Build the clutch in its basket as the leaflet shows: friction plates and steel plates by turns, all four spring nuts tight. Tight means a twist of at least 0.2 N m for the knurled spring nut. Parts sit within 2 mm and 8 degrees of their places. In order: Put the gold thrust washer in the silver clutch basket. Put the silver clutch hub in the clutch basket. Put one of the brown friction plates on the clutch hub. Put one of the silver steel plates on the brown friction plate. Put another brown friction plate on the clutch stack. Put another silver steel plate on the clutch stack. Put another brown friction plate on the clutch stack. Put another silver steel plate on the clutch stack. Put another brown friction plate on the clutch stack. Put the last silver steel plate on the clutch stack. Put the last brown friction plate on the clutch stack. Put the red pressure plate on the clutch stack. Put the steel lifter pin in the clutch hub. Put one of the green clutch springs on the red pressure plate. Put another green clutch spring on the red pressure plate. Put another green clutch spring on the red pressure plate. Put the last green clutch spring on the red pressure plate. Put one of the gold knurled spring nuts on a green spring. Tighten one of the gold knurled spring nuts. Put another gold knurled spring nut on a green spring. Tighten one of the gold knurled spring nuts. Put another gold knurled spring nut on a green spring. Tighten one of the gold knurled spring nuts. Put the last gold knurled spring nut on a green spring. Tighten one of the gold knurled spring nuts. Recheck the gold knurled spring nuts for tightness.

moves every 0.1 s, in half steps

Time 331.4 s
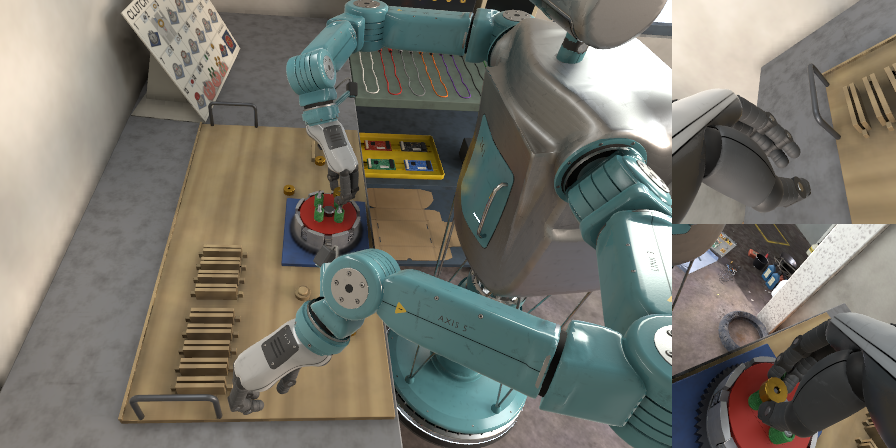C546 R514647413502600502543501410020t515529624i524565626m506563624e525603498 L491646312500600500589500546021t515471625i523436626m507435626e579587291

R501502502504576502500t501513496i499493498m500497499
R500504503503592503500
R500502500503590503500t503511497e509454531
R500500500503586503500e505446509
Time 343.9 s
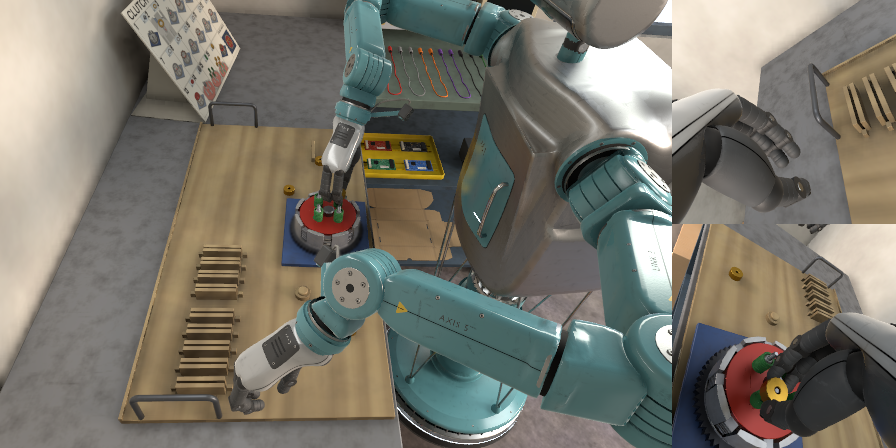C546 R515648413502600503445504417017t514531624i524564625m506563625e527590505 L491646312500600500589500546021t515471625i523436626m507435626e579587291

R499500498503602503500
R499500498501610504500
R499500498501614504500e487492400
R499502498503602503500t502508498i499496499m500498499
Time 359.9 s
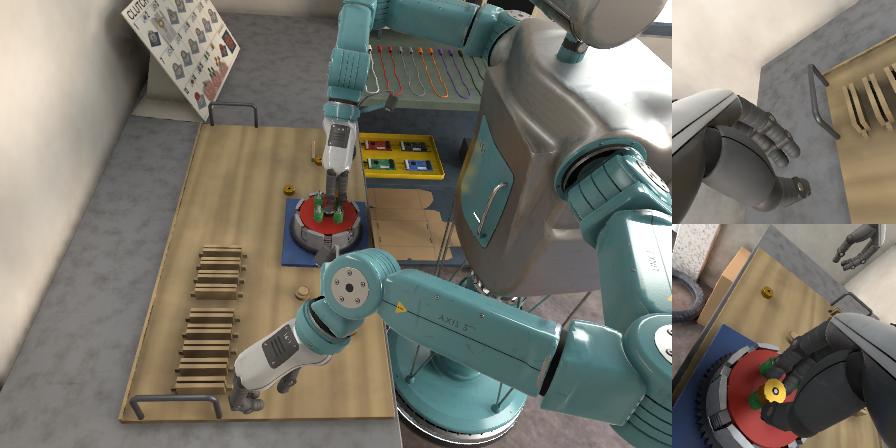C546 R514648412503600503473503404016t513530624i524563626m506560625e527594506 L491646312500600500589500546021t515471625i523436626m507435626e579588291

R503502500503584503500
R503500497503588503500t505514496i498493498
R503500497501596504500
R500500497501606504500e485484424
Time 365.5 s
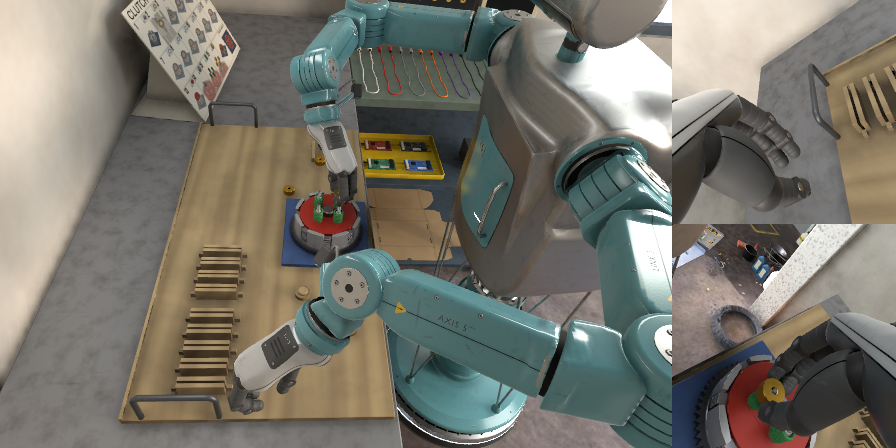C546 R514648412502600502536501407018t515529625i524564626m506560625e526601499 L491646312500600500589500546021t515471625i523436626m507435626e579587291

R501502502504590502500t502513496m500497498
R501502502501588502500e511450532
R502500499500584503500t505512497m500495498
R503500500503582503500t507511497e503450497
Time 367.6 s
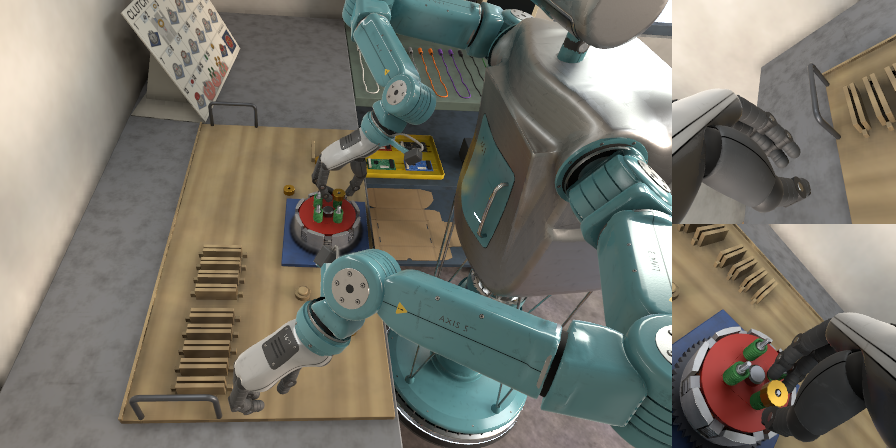C546 R514648412502600503401503483022t510527624i525566625m506562624e525585486 L491645312500600500589500546021t515471625i523436626m507435626e579587291

R500502500496388495500m501502500
R500504497496392495500m501503500e515510583
R499502498497402497500e514496553
R500498500497410497500
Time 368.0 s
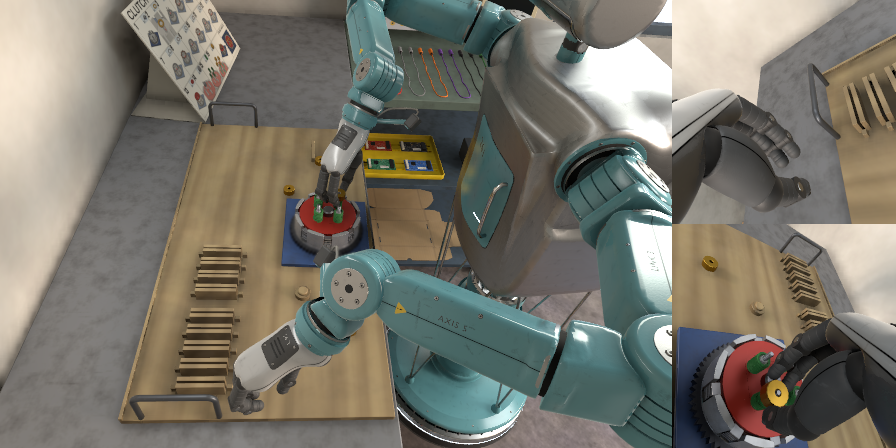C546 R515648412502600504442504418023t510528624i525567625m507564624e527586503 L491646312500600500589500546021t515471625i523436626m507435626e579588291

R498498501497416497500
R497500500496420498500
R499500498496430498500m500499500
R502498499497458497500t502500500m500501501
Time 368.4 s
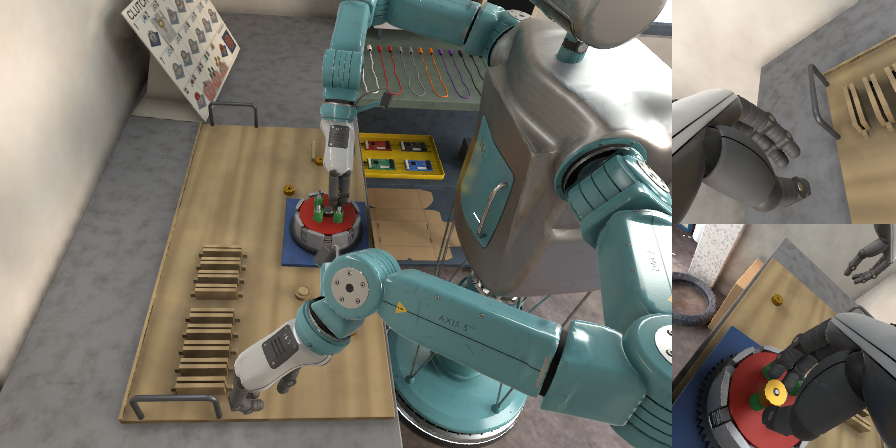C546 R514648412502600503491503400023t510528624i525567625m507564624e527592505 L491645312500600500589500546021t515471625i523436626m507435626e579587291

hold
Rt502500500
R500502500t504504500i499497500m500497500
Ri499495500m500496500
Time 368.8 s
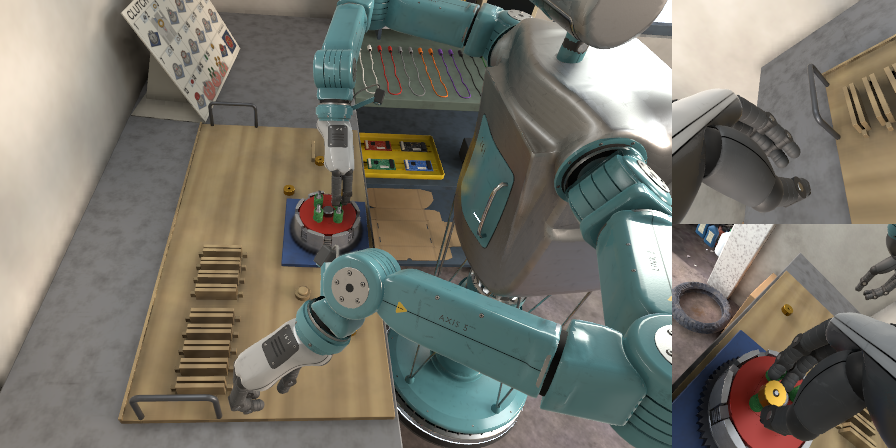C546 R514648412503600502503502400022t513528624i524566625m507564625e527593504 L491645312500600500589500546021t515471625i523436626m507435626e579587291

Rt503500500
Ri500498500m500501500
Rt502509498i499497499m499497499
Rt502522493i499492497m499492496
Rt503532488i498486495m499486494
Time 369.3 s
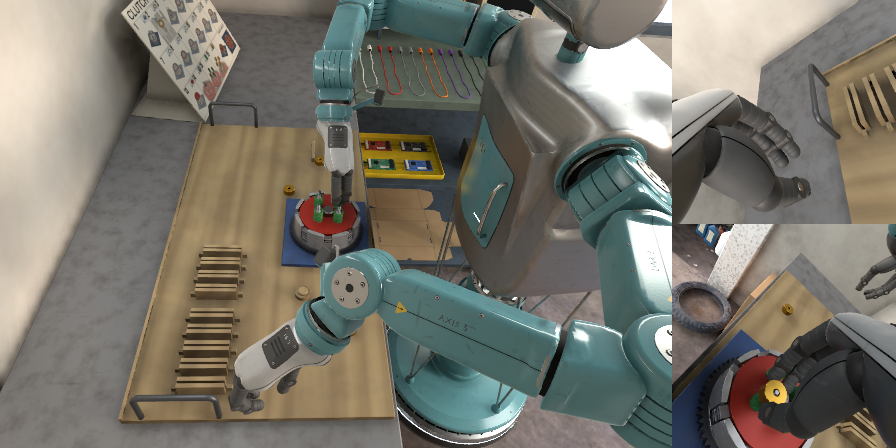C546 R514648412503600502503502400017t515530624i524563625m506562625e527593504 L491645312500600500589500546021t515471625i523436626m507435626e579587291

Ri498486495
R499500498501510502500t504530488m499486494
R499500498501540502500i497486495
R500500500501566502500e506466508
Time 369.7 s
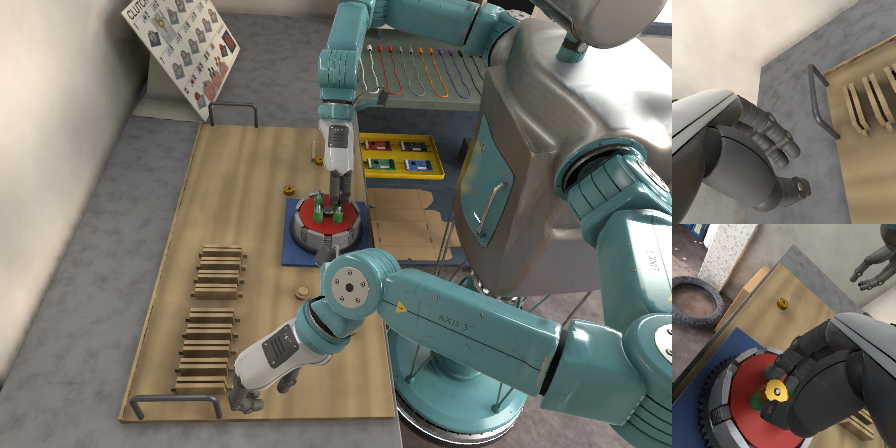C546 R514648412502600503490503401015t513531624i524562625m506561624e527591505 L491645312500600500589500546021t515471625i523436626m507435626e579587291

R500500500503580503500e503478500
R499500498503584503500
R499500498500588503500t509523492i498489496m500490496
R499500498500598503500t511523492
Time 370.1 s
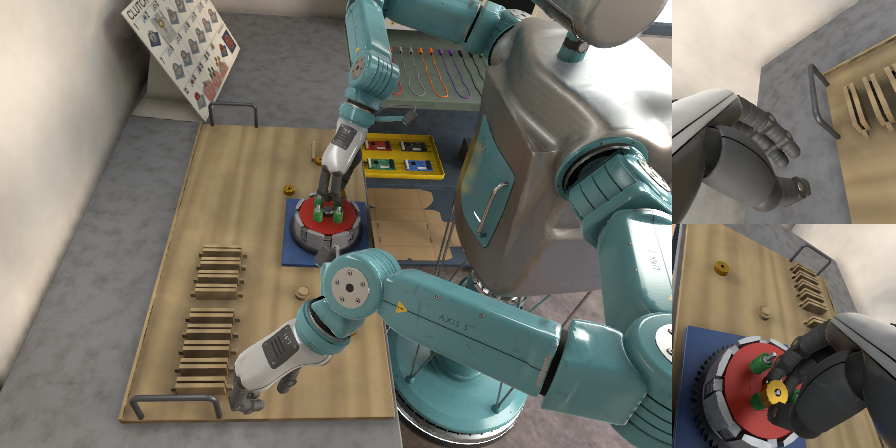C546 R515648412502600503435504424014t507532623i524561625m505561624e527587502 L491645312500600500589500546021t515471625i523436626m507435626e579587291

R497500500503608503500t513526490i498488496m500488495e484486420
R499500498503614503500t514529488i498487495m500486494
R499498498503612503500m500487494e491494397
R500500500501578502500t515529488
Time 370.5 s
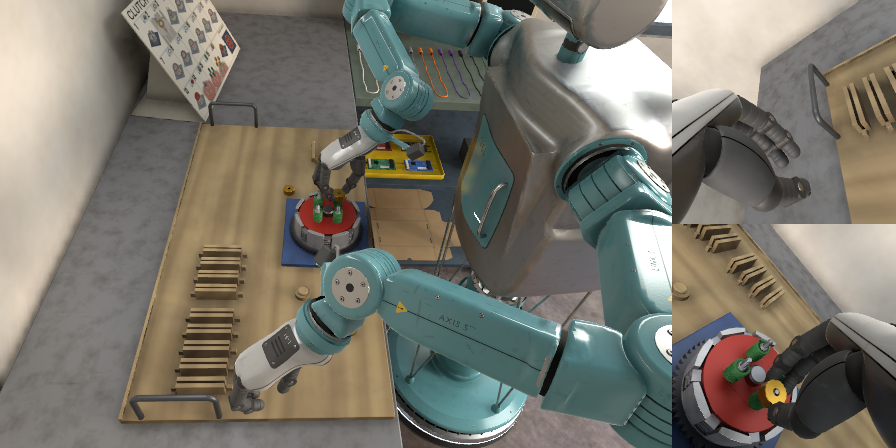C546 R514648412502600502400502493012t507533623i525561625m507560625e524585484 L491645312500600499589500546021t515471625i523436626m507435626e579587291

Ri496486494
R500500497502508499500
Rt516527488i496485494m499489494
hold
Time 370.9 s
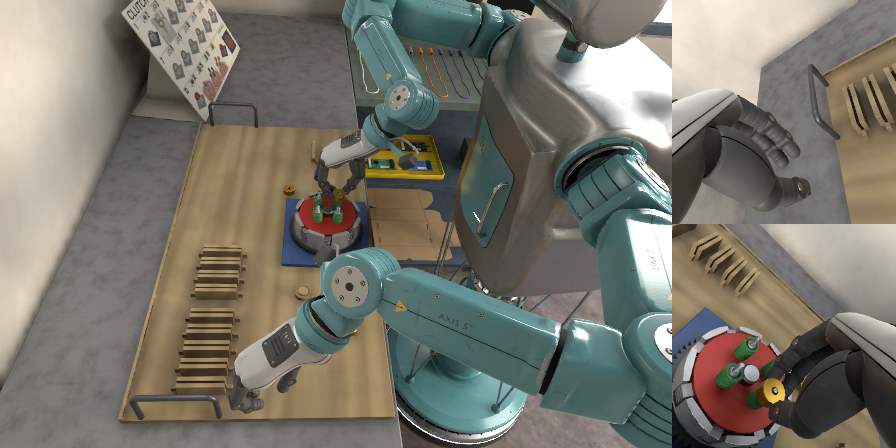C546 R514648413501600503400501508011t507534622i524561625m507558624e524586480 L491645312500600499589500546021t515471625i523436626m507435626e579587291

R500500500500500500500t517527488
hold
hold
Rt516527489i497483494m499492496
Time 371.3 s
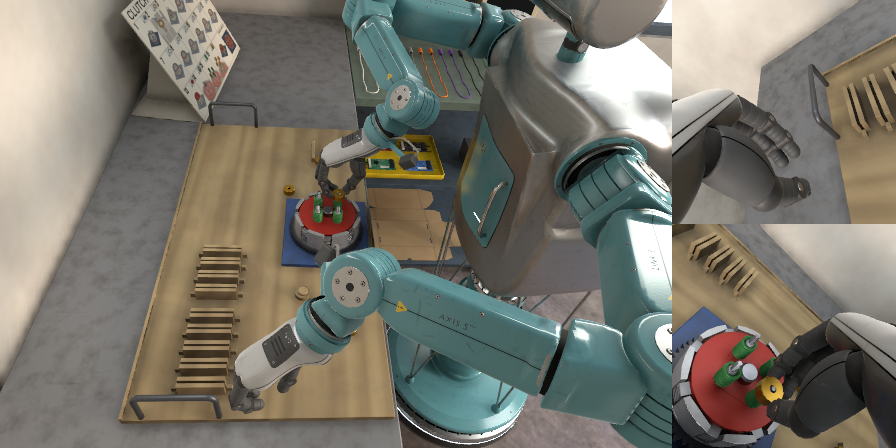C546 R514648414501600503400500508009t510534622i524563625m506555622e524585480 L491645312500600499589500546021t515471625i523436626m507435626e579587291

hold
Rt516527488i496482493m500496498
Rt509515495i498489496m500499499
Rt501501499i500498499m500501500
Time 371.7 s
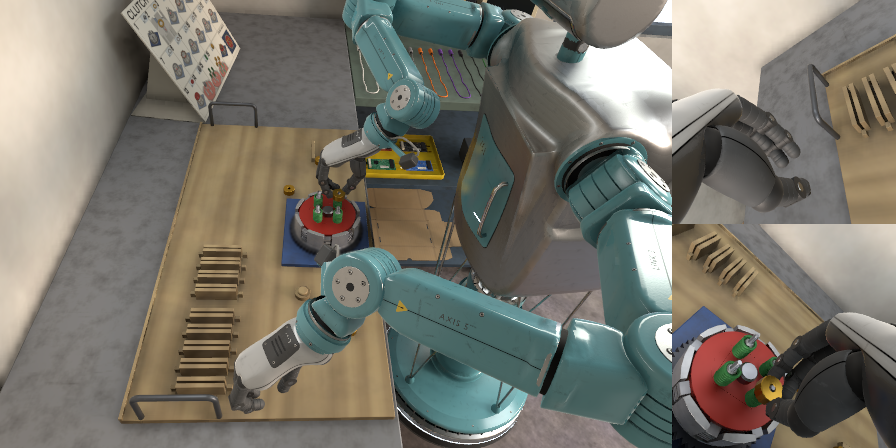C546 R515648414501600503400500508009t511535623i524563625m506553621e524585480 L491645312500600499589500546021t515471625i523436626m507435626e579587291

Rt500499500i501500500m500502500
Rt500499500i500501500m500502500
Rt501499500i500502500m500503501
Rt501499500i500503500m500504501
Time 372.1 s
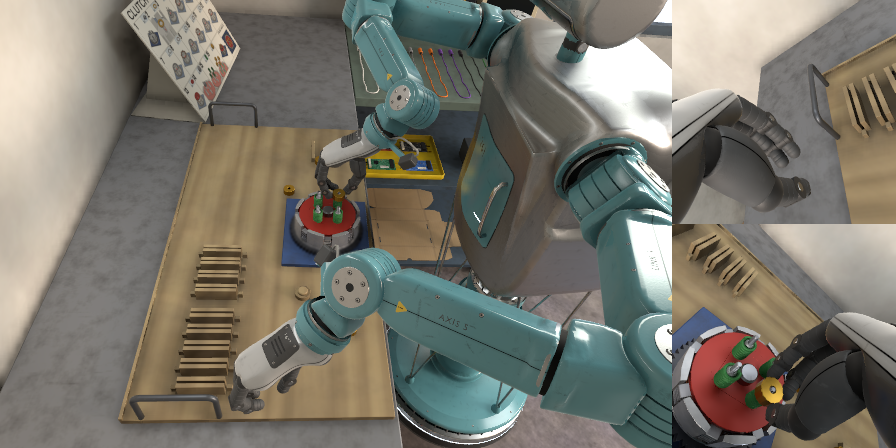C546 R514648413501600503400500508013t509531623i525565625m505555621e524585480 L491645312500600499589500546021t515471625i523436626m507435626e579587291

Rt501497500i500504500m500506501
Rt502497500i500502500
Ri500499500m501503500
Rm501500500
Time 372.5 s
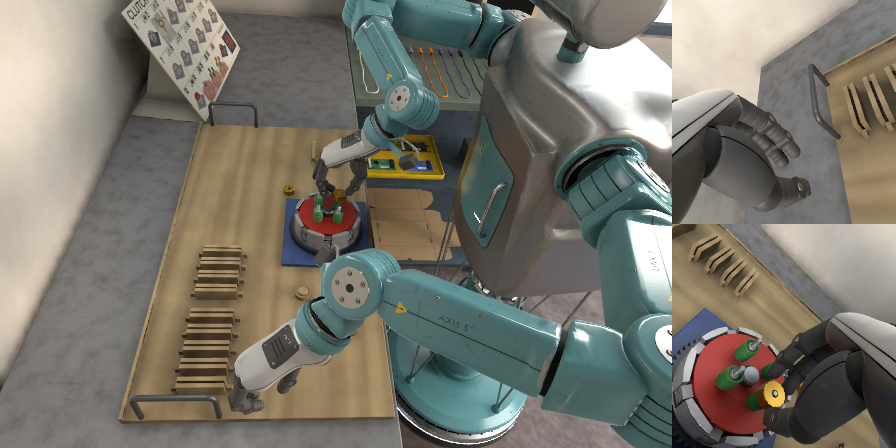C546 R514648413501600503400501508022t510527623i525567625m506561622e524585480 L491645312500600500589500546021t515471625i523436626m507435626e579587291

Rm500499500
Rt501501499
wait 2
Rt505497502i499500500m501504503
R500500497499484498500t505501502i499498500m501503502
R500500497497448497500t504502501m500504501
